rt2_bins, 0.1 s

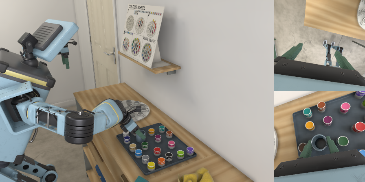R 556 -344 40, 59 -5 -80, -8 -100 0, 46. L 348 346 264, 0 0 -100, 0 -100 0, 110. Base. Camera 100 -1290 717, 39 83 -39, 90 -44 -4

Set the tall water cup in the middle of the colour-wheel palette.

0 128 128 134 128 128 128 170 128 128 128 128 128 128 0 128 128 128
